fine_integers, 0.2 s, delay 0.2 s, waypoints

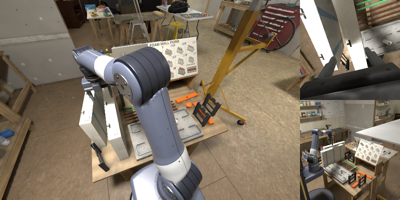R 513 207 376, 0 0 -100, -1 -100 0, 82. Base. Head -20 47. Camera 16 124 821, 64 -24 -73, -35 -94 0
51301,20660,37629,-31403,145,10,8200,0,0,0,-3558,8188

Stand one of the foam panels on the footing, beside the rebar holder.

51318,20751,37603,-31416,1,7,8200,476,-2025,253,-3555,8188
